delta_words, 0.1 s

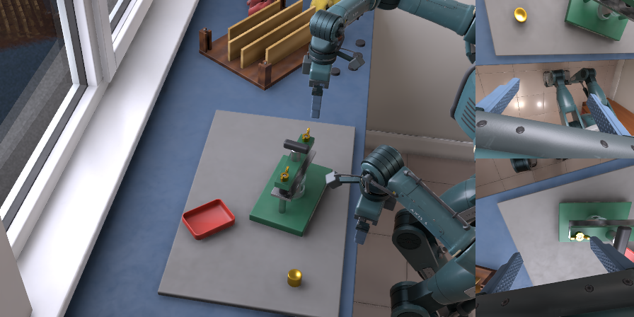R 207 1061 1336, 0 100 0, -19 0 -98, 110. L 282 1073 962, 5 96 29, 37 -28 88, 110. Base. Camera 1305, 1 69 72, 100 -1 0

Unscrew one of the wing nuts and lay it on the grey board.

R up 1 L left 15 down 3 away 38 tipaway 3 cw 8 tipleft 1 B500500500
